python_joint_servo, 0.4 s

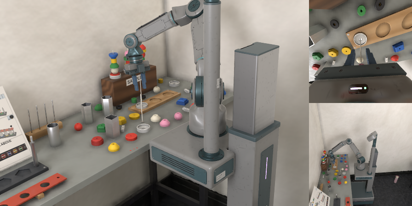R joints -129 -47 -118 101 -40 70 37, 525 -70 115, -18 3 -98, -20 -98 0, 32. Torso joints 499. Base. Camera -842 1127 789, 67 -63 -39, -70 -71 -5
arm.servo_j([-2.250, -0.819, -2.053, 1.770, -0.699, 1.230, 0.647])
arm.gripper.move(0.032)
torso.move(0.499)
base.move(0.000, 0.000, 0.000)

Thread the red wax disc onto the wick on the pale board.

arm.servo_j([-2.148, -0.730, -1.998, 1.885, -0.617, 1.212, 0.712])
